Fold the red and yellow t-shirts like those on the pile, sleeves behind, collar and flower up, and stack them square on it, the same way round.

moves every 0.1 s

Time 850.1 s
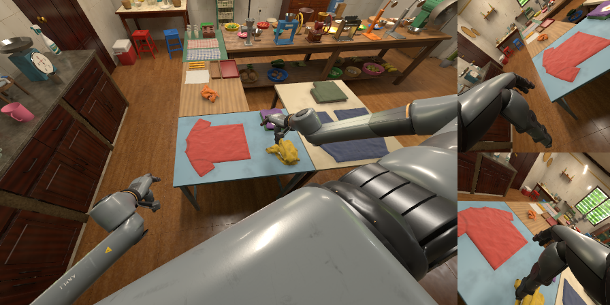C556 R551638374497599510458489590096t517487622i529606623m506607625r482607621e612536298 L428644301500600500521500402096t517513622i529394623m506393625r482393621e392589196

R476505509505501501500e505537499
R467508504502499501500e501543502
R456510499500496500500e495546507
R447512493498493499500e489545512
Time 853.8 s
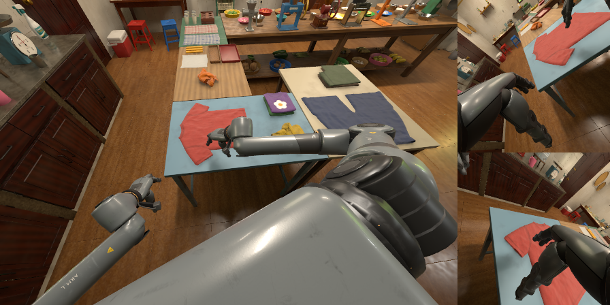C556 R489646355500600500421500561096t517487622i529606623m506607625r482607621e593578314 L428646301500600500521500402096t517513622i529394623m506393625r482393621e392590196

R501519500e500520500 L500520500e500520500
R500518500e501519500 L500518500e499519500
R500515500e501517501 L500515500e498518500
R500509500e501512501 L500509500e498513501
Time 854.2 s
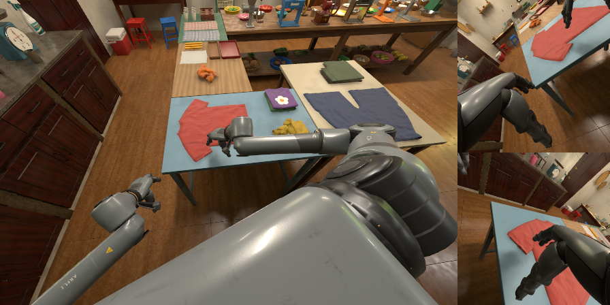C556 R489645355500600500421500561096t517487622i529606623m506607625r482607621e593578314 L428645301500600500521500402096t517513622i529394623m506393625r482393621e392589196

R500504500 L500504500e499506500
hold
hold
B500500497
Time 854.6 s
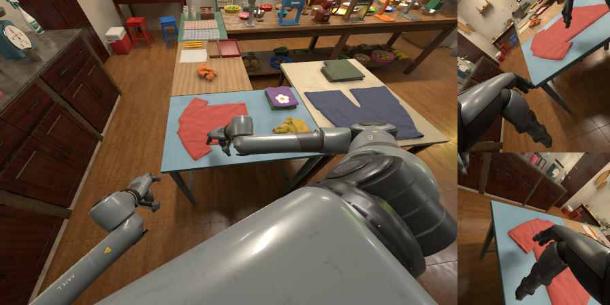C556 R489644355500600500421500561096t517487622i529606623m506607625r482607621e593577314 L428644301500600500521500402096t517513622i529394623m506393625r482393621e392589196

B500500488
B500500474
R501500500 B500500460
R502500500 B500500448
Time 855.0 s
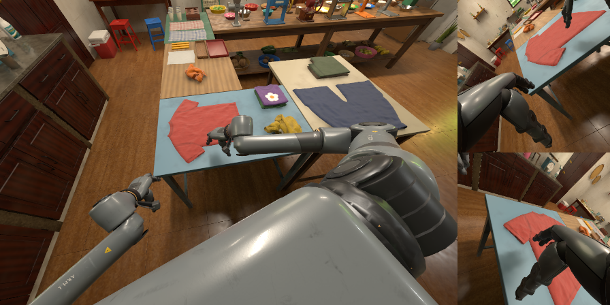C556 R489644355500600500421500561096t517487622i529606623m506607625r482607621e592577316 L428644301500600500521500402096t517513622i529394623m506393625r482393621e393589194

L502500501 B500500439
R501500500 B500500432
R501500500 B500500428
B500500426
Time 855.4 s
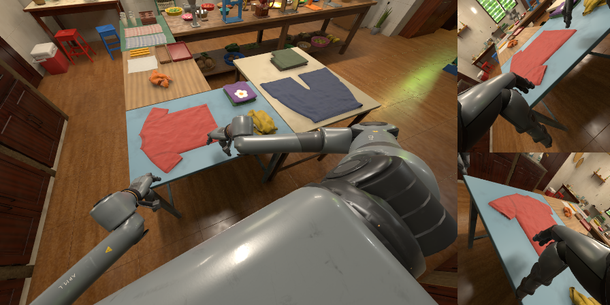C556 R490644355500600500421500561096t517487622i529606623m506607625r482607621e591577316 L428644301500600500521500402096t517513622i529394623m506393625r482393621e393589193

B500500428
B500500432
B500500439
B500500448
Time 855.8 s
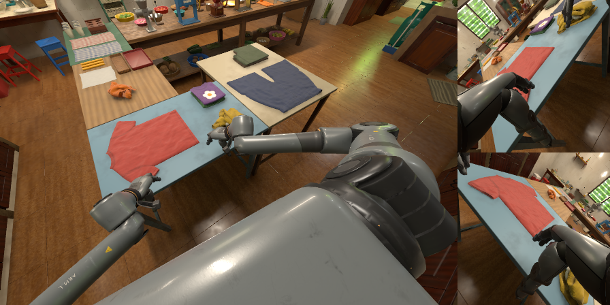C556 R490644355500600500421500561096t517487622i529606623m506607625r482607621e592577316 L428644301500600500521500402096t517513622i529394623m506393625r482393621e392589194

B500500459
R499500500 L499500499 B500500473
B500500487
R498500499 L499500499 B505500501
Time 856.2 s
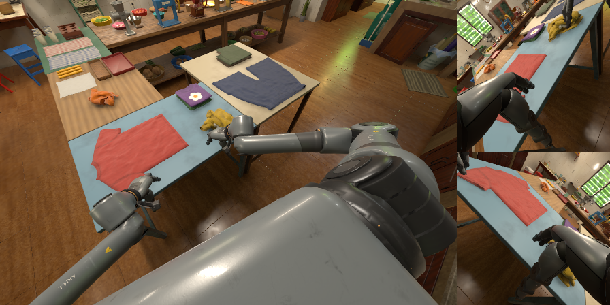C556 R489644355500600500421500561096t517487622i529606623m506607625r482607621e593577314 L428644301500600500521500402096t517513622i529394623m506393625r482393621e392589196

B516500513
B531501526
R497502504 L497502503 B544502536
B553502542
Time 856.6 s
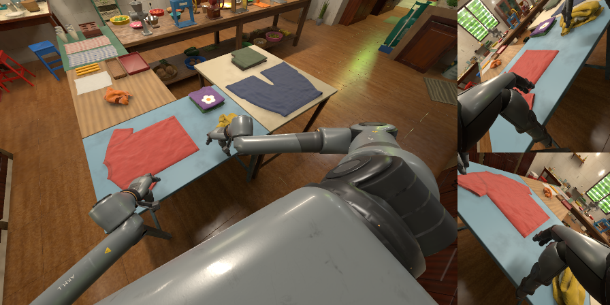C556 R489643355499600500421499561096t517487622i529606623m506607625r482607621e595577310 L427643301500600500522500402096t517513622i529394623m506393625r482393621e392589196

R497502502 B556502542
B554502541
B547502537
B537501528
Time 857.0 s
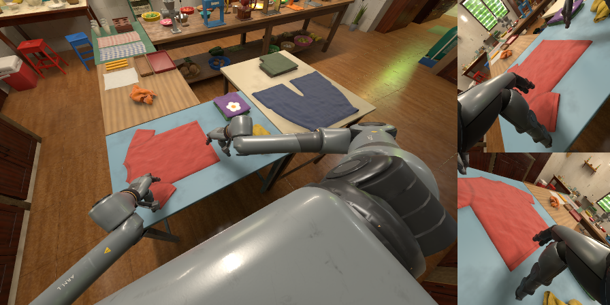C556 R489644355500600500421500561096t517487622i529606623m506607625r482607621e595577310 L428644300500600500521500402096t517513622i529394623m506393625r482393621e393589195

B522501516
R503498498 L502499498
hold
hold
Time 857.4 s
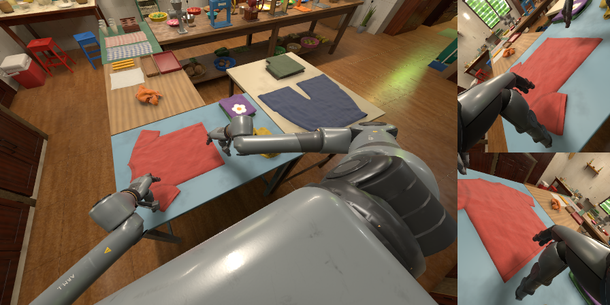C556 R489644355500600500421500561096t517487622i529606623m506607625r482607621e593577315 L428644301500600500521500402096t517513622i529394623m506393625r482393621e392589196

hold
R498502502
hold
hold
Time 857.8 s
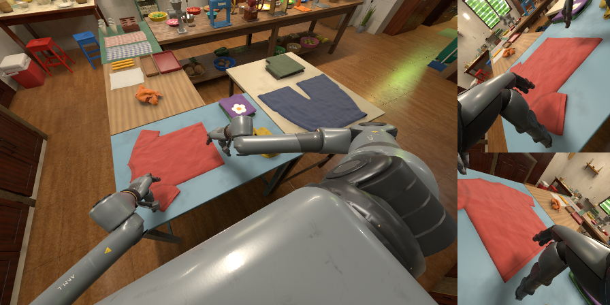C556 R489644355500600500421500561096t517487622i529606623m506607625r482607621e594577313 L428644301500600500521500402096t517513622i529394623m506393625r482393621e392589196

hold
R500502499500502500500r500497500 L501502498r500503500
R498506500500503500500t500507502i500496501m500498500r500495500 L500506499t500493502i500504501m500502500r500506500
R498507499500503500500t500502501i500498501r500498500 L500507499t500498501i500502501r500502500
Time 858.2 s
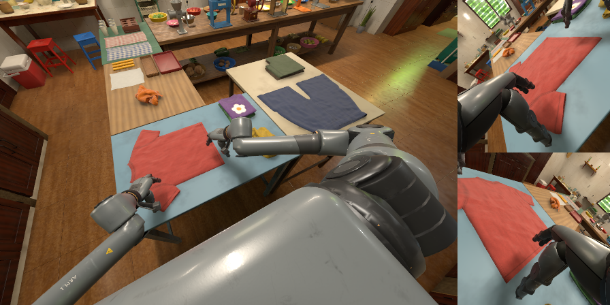C556 R489645355500600500423500563096t517490623i529604624m506606625r482603621e593579314 L428645300500600500521500402096t517510623i529396624m506394625r482397621e392589196

R499507499500503500500t500504501i500496501m500495500r500495500 L500507498500499500500t500496501i500504501m500505500r500505500
R499507499500504500500t500504500i500495500m500495500 L501507498t500496500i500505500m500505500
R499506499500504500500t500505501i499494500m500495500r500495500 L501506498t500495501i499506500m500505500r500505500
R499506499500504500500i500495500m500495500r500496500 L500506498i500505500m500505500r500504500
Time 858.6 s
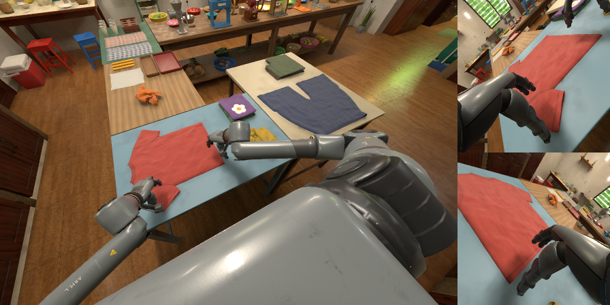C556 R488648355500600500426500568088t517494623i528597625m506600625r483598621e591582312 L428648300500600500522500403088t517506623i528403625m506400625r483402621e393590195

R499506499500503500500i500495500m500495500r500495500 L500507498i500505500m500505500r500505500
R499507499500503500500m500495500r500496500 L501507498m500505500r500504500
R499507499500503500500t500503500i500495500m500495500r500495500 L501506498500499500500t500497500i500505500m500505500r500505500
R499506499500504500500t500495499m500495500r500496500 L501506498t500505499m500505500r500504500
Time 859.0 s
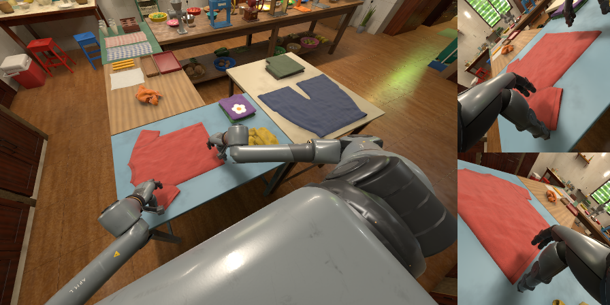C556 R488651354500600500430500571079t517497624i528592625m506594624r483593621e590586311 L428651299500600500523500403079t517503624i528408625m506406624r483407621e395591194

R498506499500504500500t500501500i500497500m500499500r501494500 L500506498t500498500i500504500m500502500r501506500
R498506499501503500500t500513501i499492500m500496500 L500506498t500486502i499510501m500505500
R499507499500503500500t500505500i500495500m500495500r500496500 L500507498t500495500i500505500r500504500
R499506499500504500500t500506499i500496500r500497500 L500507498500499500500t500494499i500503500m500505500r500503500
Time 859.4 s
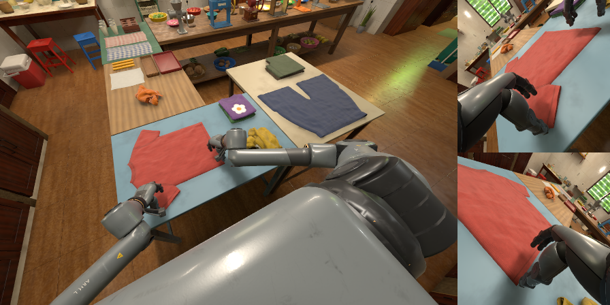C556 R487654354500600500434500575068t517503625i527586625m506589625r484587621e589589309 L428654298500600500523500403067t517497625i527415625m506411624r484413621e396592193

R499506499500504500500t500504499i500497500m500495500r500495500 L501506498t500497498i500502499m500505500r500505500
R499507499500503500500t500508499i500497500m500495500 L501506498t500494499m500505500
R498507499500503500500t500510500i500495500m500495500r500495500 L500506499t500491499i500505500m500505500r500505500
R498506499500504500500t500503500m500495500r500496500 L500506499t500496500m500505500r500504500
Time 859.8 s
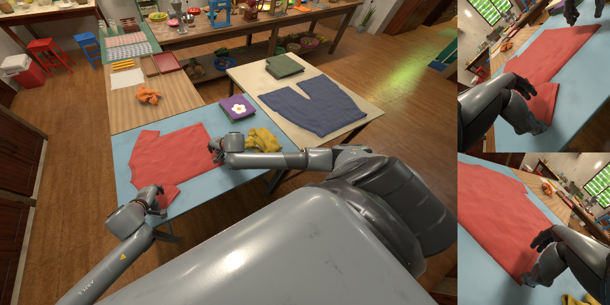C556 R486657353500600500438500578055t517511624i527582625m506584625r484582621e587592308 L429657297500600500524500403056t517490623i527419625m506417625r484418621e397593192

R499506499500504500500t500504500i500495500m500495500r500495500 L501507498t500496500i500505500m500505500r500505500
R499506499501503500500t500503500i500496500m500495500r500496500 L501507498500499500500t500496500m500505500r500504500
R499506499500503500500m500496500 L501506498m500504500
R499504499500502500500t500504500 Lt500499500m500501500
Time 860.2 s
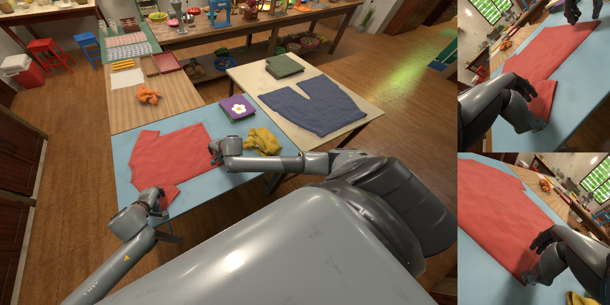C556 R486660353500600500442500581047t517514624i526577625m506578625r485578621e585595306 L429660296500600500525500403047t517486623i526423624m506422625r485422621e398594192

Rt500508499i500495499m500498499 L500501499t500492500i500505500m500502500
Rt500501500i500499500m500499500 Lt499498500i500501500m500501500
Rt499500500i500501500 Lt500494500i500503500m500502500
L500500500t500502500i500498500m500499500
R500502501t500499500 L500502500m500499500
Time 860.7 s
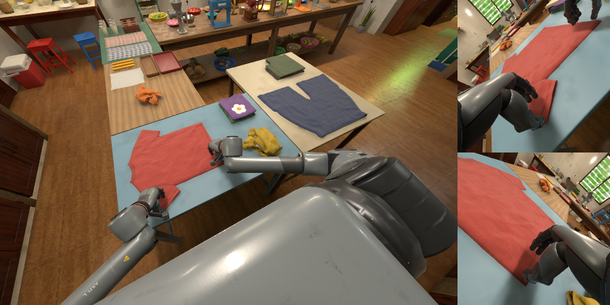C556 R486660353500600500442500582043t517517624i526577624m506577625r485578621e585595306 L429660296500600500525500403040t517481624i526425624m506424625r485422621e398594192

R500505501 L500505501m500499500
R500506500 L500506501
R500506500 L500506501
R500506500 L500506500
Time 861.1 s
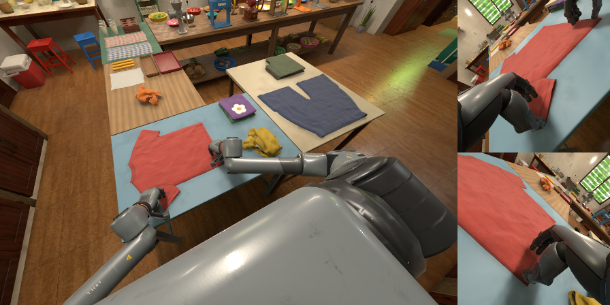C556 R486662353500600500442500582044t517516624i526577624m506577625r485578621e585596305 L429662297500600500525500403044t517484624i526423624m506423625r485422621e399595192

R500506500 L500506500
R499506501 L499506500
R499506501 L499506500
hold
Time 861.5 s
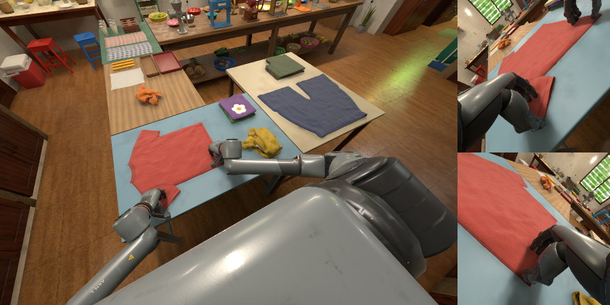C556 R486665354500600500442500582044t517516624i526577624m506577625r485578621e584597305 L429665297500600500525500403044t517484624i526423624m506423625r485422621e400596192

hold
hold
R500501500 L500501500
R500503500 L500503501
hold
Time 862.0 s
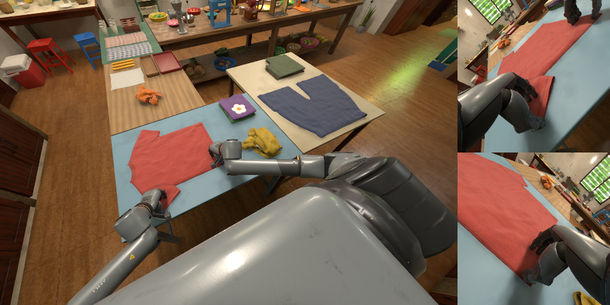C556 R486666354500600500442500582044t517516624i526577624m506577625r485578621e583597305 L429665297500600500525500403044t517484624i526424624m506423624r485422621e400597192

hold
R500501500
R500502500t500502500i500498500m500498500r500497500 L500503500t500498500i500501501m500502501r500502500
Rt500508499i500496500r501494500 Lt500491499i500504500m500502500r501506500
R499502501t501518497i499491499m500495499 L500503500t501482497i499509499m500504499
R499502502t502528493i499485497m500492498r500495500 L500503501t502472493i499515497m500508498r501506500
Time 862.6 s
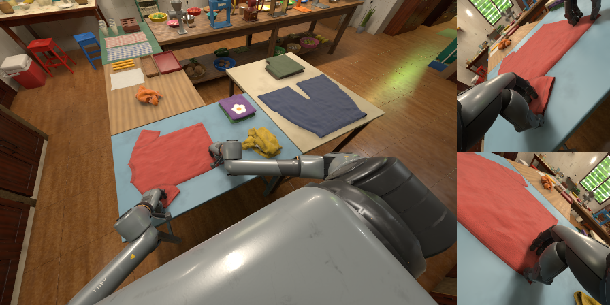C556 R485666354500600500442500582034t517523623i526574624m506574624r485573621e583598305 L429666297500600501525501403033t517476623i526427624m506426624r485427621e400597193

R499501502t503530490i499482495m500490497r500496500 Lt503472491i499517496m500510498r500505500
R499501502t502520492i499486496m500491498r500495500 L499502501t502481493i499514496m500509498r500505500
Rt501507498i499493499m500493500r501494500 L499501501t500494499i499507499m500506500r501506500e496498503
R499500501t500500501i500496500m500497501r501494500 Lt500502502i500504500r501506500
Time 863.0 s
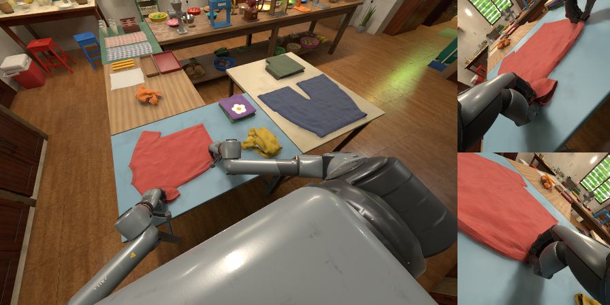C556 R485666354500600500442500582001t518546617i525561622m506564622r486567621e582598305 L428666298500600500525500403000t519454617i525439622m506436622r486433621e400597193

R499500502t500499502m500497501r500495500 L500501501t499503502i500503500m500502501r500505500
R499500502t500498502i500497500r500495500 L500501502t499504502i500502500r500505500
R499500502t500498502 L499501502t499504502m500501501
R499501502t500498501r500497500 Lt500503502i500500501r500503500
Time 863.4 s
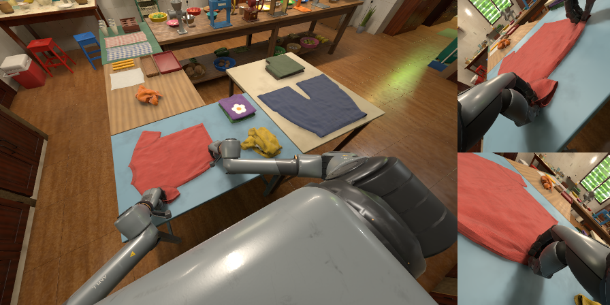C556 R484666355500600500442500582001t518543620i525559623m506561623r486561621e582598306 L428666299500600500525500403003t518459620i525442623m506438623r486440621e399597194

R499501502t500500501i500498500m500498500r500498500 L500501502t500500501i500501501m500501501
R499501502t501507498i500495499m500497500r500498500 Lt501491497i500505499m500503500r500502500
R499501502t501511496i499492498m500496499 L499501502t502485494i499508497m500505499r500502500
R499501502t502518492i499488496m500493498r500498500 L499502502t502482492i499510496m500506498r500503500
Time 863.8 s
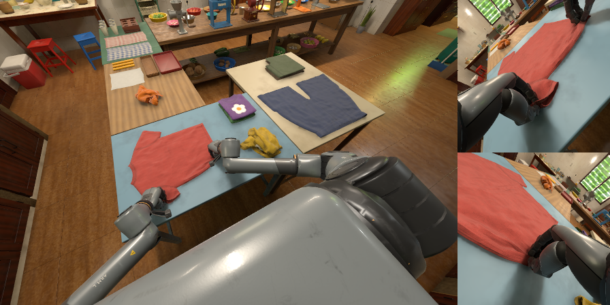C556 R484666356500600500442500582000t518543620i525558623m506560623r486558621e581598306 L428666299500600500525500403000t517458620i524443623m506441623r486442621e399597195

R499501503t502519491i499487495m500493497r500498500 L499502502t503481491i499512495m500506498
R499501503t503520490i499486494m500493497r500498500 Lt503479490i499514495m500505498
R498501502t503521490i499485494m500492497r500498500 L499501502t504478489m500505498r500501500
R498501502 Li499515494r500501500
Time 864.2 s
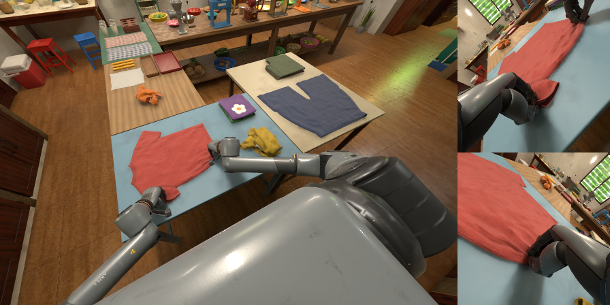C556 R483666357500600500442500582000t517544620i525558623m506559623r487556621e581598307 L428666300500600500525500403000t516457620i524443623m506444622r487444621e399597195

R499501502 L499502502t504478489i499515494m500506498r500502500
Rt504521490i499484494m500491497r500498500 Li499516494
Rt504521489i499483493 Lt504477489
Lm500506498r500501500
Rt504522489i499483493m500491496r500499500 Lt505476488i499516493m500507497r500501500
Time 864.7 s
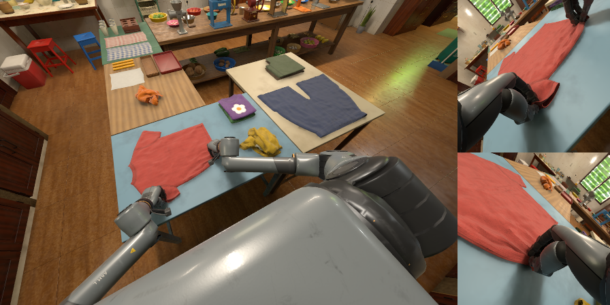C556 R483666357500600500442500582000t517545620i524558624m506558624r487554621e580598307 L428666301500600500525500403000t516456621i524444624m506444623r487447621e399597196

Rr500499500 Lr500502500
Li499517493m500507497
Ri499482493m500490496r500499500
hold
R500501501499500500500t504523488 L500501500
R500498502497500498500r500499500 L499494501497499499500t505475488m500507497
R499495503495500496500t504524488i499482492m500490495e495492512 L498485503495499498500
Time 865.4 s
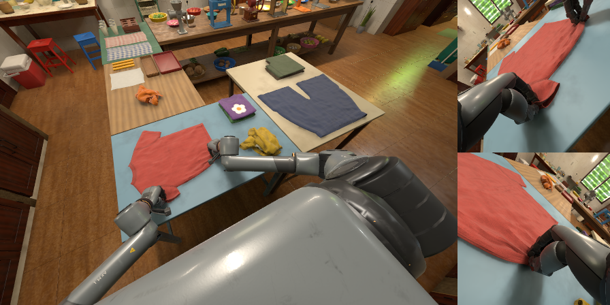C556 R483665357501600498442502582000t516545620i524557624m506557624r487552621e580597308 L428665300501600499526498403000t516457621i524444624m506444623r487448621e399597196

R498494503494500496500e494491514 L497481506494499498500m500508497
R498495503494500496500r500499500 L497482506494498499500t505475487i499518492r500501500
R499495502495500496500m500490495 L497483507494498499500
R499494502495500496500 L496483509494498498500i498519492m500509496
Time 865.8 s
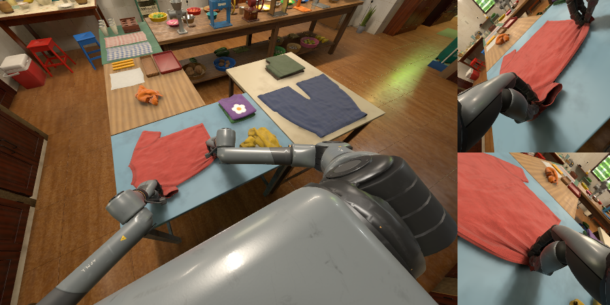C556 R483663358507599490443513581000t516546620i524556624m506557624r487551621e577594313 L427657302503599490528489405000t516456621i524443624m506444624r487449621e395595202

R498494503494500496500t505523488 L494484511494498498500
R498495503494500496500 L494485513493498498500
R498496503494500496500 L493487514493498498500t505474487r500501500
R499496502494500496500 L492487515494498499500
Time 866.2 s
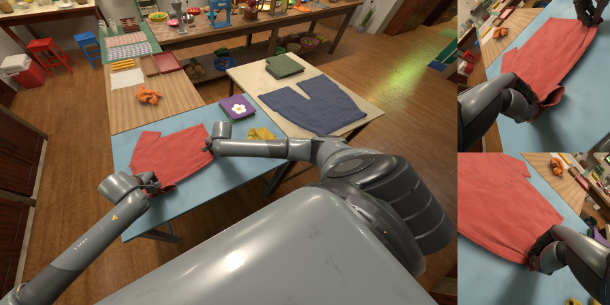C556 R482661359513597481444523579000t516546620i524557624m506557624r487551621e574592317 L424650308507598480530479407000t516456621i524444625m506445624r487449621e393593210

R499496502494500496500 L492488516494498499500
R499497502495500496500m500489495 L492490517494498498500
R498498502494500496500 L491491518494498498500
R498498503494500495500i499482492 L490492519495498498500
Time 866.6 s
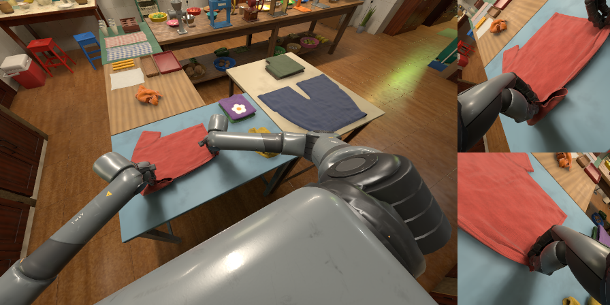C556 R482660359519594472446534577000t516546620i524556624m506557625r487551621e569591320 L420645315510595471533469411000t516456621i524443625m506445624r487450621e392592221

R499498503494500496500 L489494520495498498500
R499499502494500496500 L489495520494498498500
R498499502495500496500 L490497520494498498500
R499500502495500496500 L491498519495499498500
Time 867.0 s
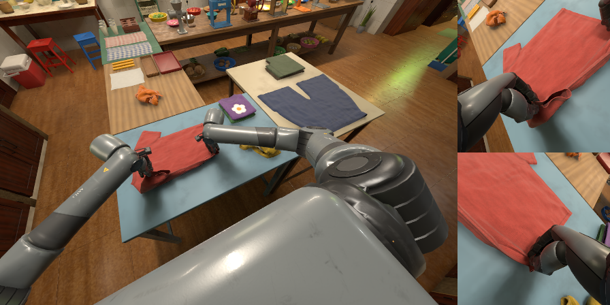C556 R481659360525590464448544573000t516546620i524556624m506557625r487551621e564590323 L416643323515592463534461415000t516456621i524443625m506445624r487450621e393591232

L494499512497499499500
R500499500499500499500
R500499499
hold
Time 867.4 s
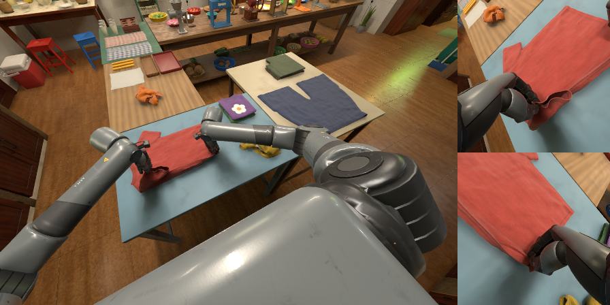C556 R481659360527588461449547572000t516546620i524556624m506557625r487551621e563590324 L414643326516591461534458416000t516456621i524443625m506445624r487450621e393590236

hold
R500500500 Li498520491
R501500498 L501500498 B502500500
R502500496 L502500496 B504500500
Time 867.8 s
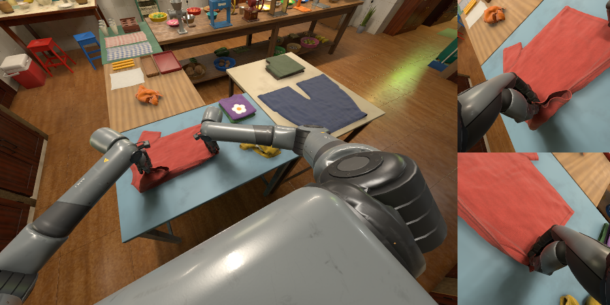C556 R482659360527588462449547572000t516546620i524556624m506557625r487551621e563590324 L415643326516591461534458416000t516456621i524444625m506445624r487450621e393590235

R503500495 L502500495e497498496 B506500499
R505500494 L504500494 B508500498
R506500492 L505500493 B509500498
R506501491 L506500492 B510500497
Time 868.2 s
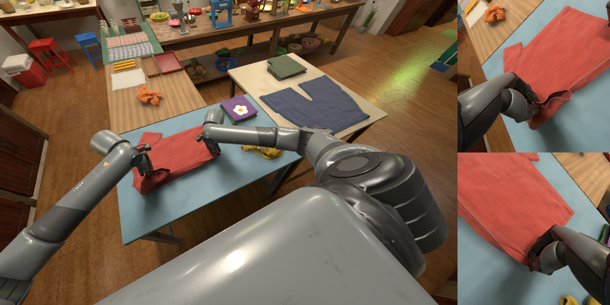C556 R484659357527588462449547572000t516546620i524556624m506557625r487551621e566590322 L416643323516591461534458416000t516456621i524444625m506445624r487450621e393590233

R506500490 L507500490 B512500497
R507500489 L506500489 B513500497
R506500488e511498497 L506500488 B514500497
R507500487e511498497 L506500487 B515500497
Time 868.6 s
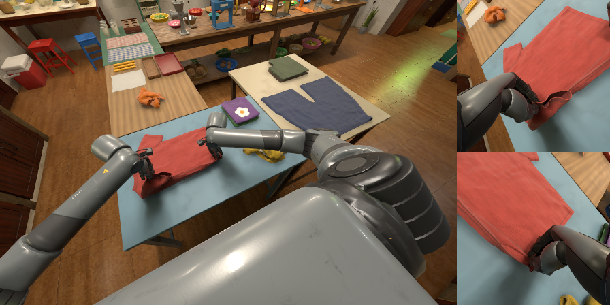C556 R486659352527588462449547572000t516546620i524556624m506557625r487551621e570590321 L419643318516591461534458416000t516456621i524444625m506445624r487450621e392591229

R507500486e510499496 L507500486 B516500498
R507500487 L507500486 B516500497
R507500486 L507500486 B516500497
R508500486 L508500487500501499500 B515500497
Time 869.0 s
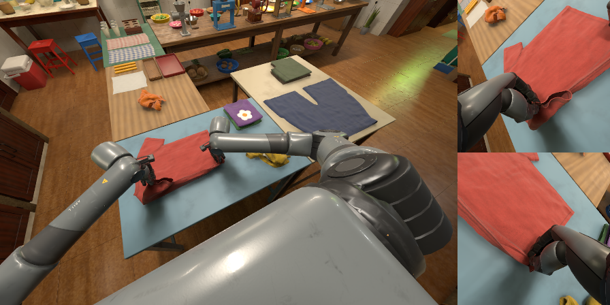C556 R489659346527588462449547572000t516546620i524556624m506557625r487551621e575590319 L422643312516591461534458416000t516456621i524444625m506445624r487450621e392591224

R508500487 L508500487 B515500497
R507500487 L507499487 B515500497
R506500487 L506500487 B515500497
R506500488 L506500488499500500500 B514500497
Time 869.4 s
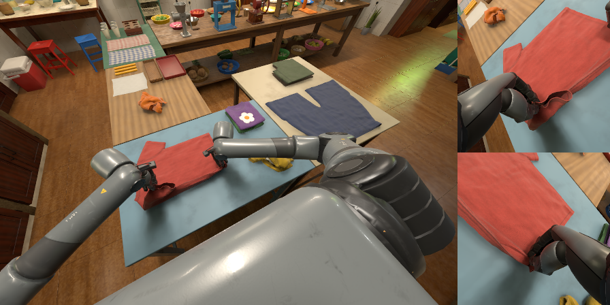C556 R493659340527588462449547572000t516546620i524556624m506557625r487551621e579590316 L425643307516591461533458416000t516456621i524444625m506445624r487450621e391592220

R505500489 L505500489 B512499497
R505500490 L505500490 B511499498
R504499491 L504500490 B510499499
R502500492 L503499491 B508499500
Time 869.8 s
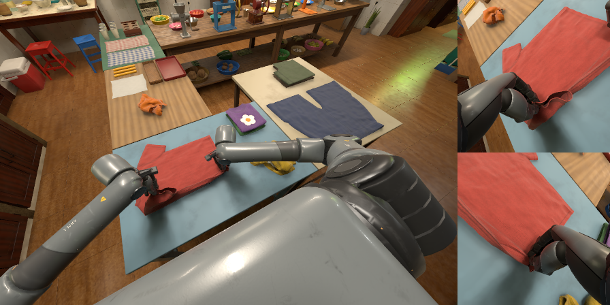C556 R495659336527588462449547572000t516546620i524556624m506557625r487551621e582590314 L427643302516591461534458416000t516456621i524444625m506445624r487450621e391592216

R501500494 L501500493500499500500 B506500501
R501500496 L501500495 B505500501
R501500497 L501500496 B504500501
hold
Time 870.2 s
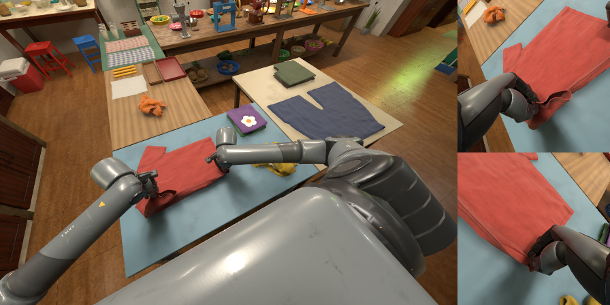C556 R495659334527588462449547572000t516546620i524556624m506557625r487551621e582590314 L428643300516591461534458416000t516456621i524444625m506445624r487450621e391592214

hold
hold
R499499499498500499500 L497500506497500499500 B500500500
R499499500496500497500 L493501513494499498500
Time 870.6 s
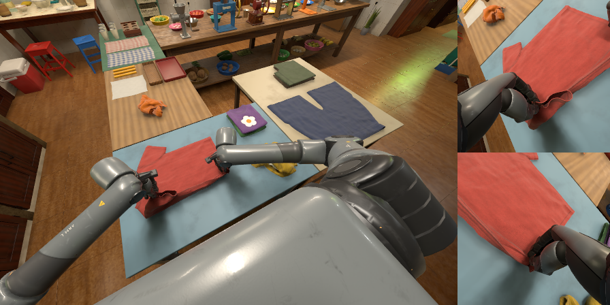C556 R495659334528588460450548572000t516546620i524556624m506557625r487551621e582590314 L427643301517590459534456417000t516456621i524444625m506445624r487450621e391592216

R498499503495501496500 L491503519494499498500
R498499505495502497500 L490504520494499498500
R497498505495501497500 L491504519494499497500
R498498504495501497500 L491505518494498497500
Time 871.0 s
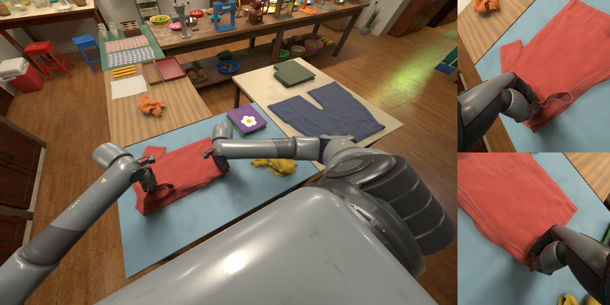C556 R494658335531583453453556568000t516546620i524556624m506557625r487551621e578590316 L424644308521585451534447422000t516456621i524444625m506445624r487450621e392592226

R498498504495501496500 L491506518494498498500
R497499505495501496500 L491507518494499498500
R497500505495501497500 L492509516494499497500
R498500505495502497500 L493509514494499497500
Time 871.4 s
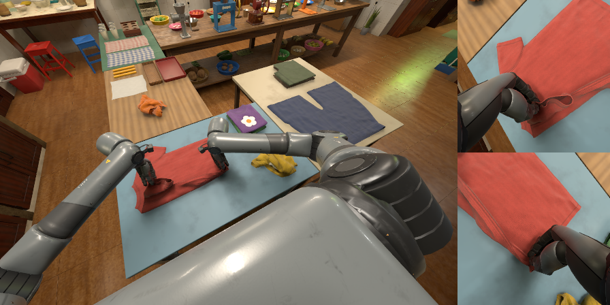C556 R493657337535577447458564565000t516546620i524556624m506557625r487551621e573590319 L420647316526578444533438429000t516455621i524444625m506445624r487450621e395592236

R498501504495502497500 L494510513495499498500
R498501505495501497500 L494511512495499498500
R498502505495501497500 L495511511494499497500
R497502505495501497500 L495511510494499497500
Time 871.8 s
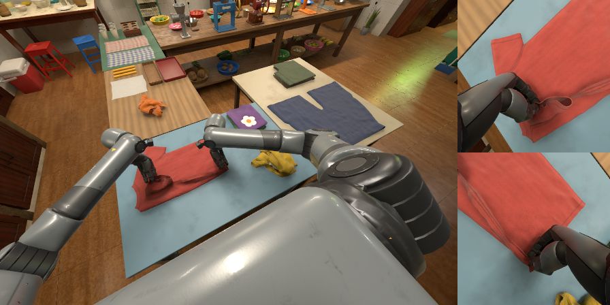C556 R492658339537571440462570560000t516547620i524556624m506557625r487551621e568591321 L418652321531571437531430436000t516455621i524444625m506444624r487450621e399591245

R498503505495501496500 L496513508494498498500
R498503505495501497500 L497513506494498498500
R498503504495501497500 L498513504495499497500
R497503504496501497500 L499512502495499497500
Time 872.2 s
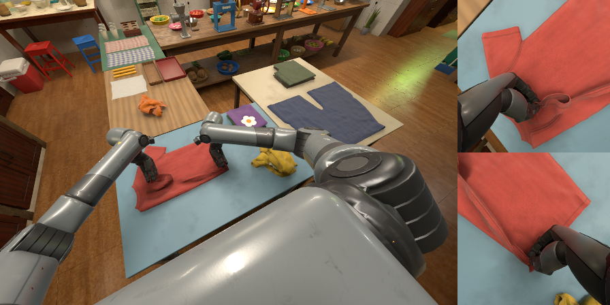C556 R491659340539564434467577555000t516547620i524556624m506557625r487551621e562591323 L416657324535564431529423443000t516455621i524444625m506444624r487450621e403590253

L499507501
hold
R501500500500500500500
hold
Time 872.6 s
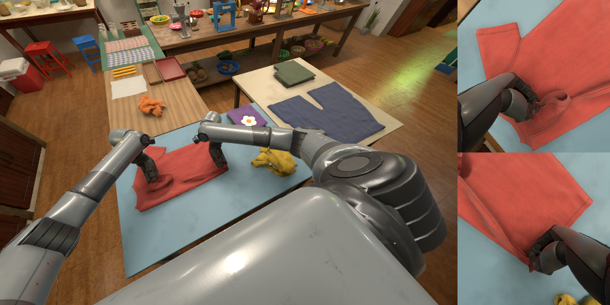C556 R491659341540562432469579553000t516547620i524556624m506557625r487551621e561591323 L416659324536562430528421445000t516455621i524444625m506444624r487450621e405590255

R500500500
L500500501
L498501504502500501500
R500501500 L496501507504500502500
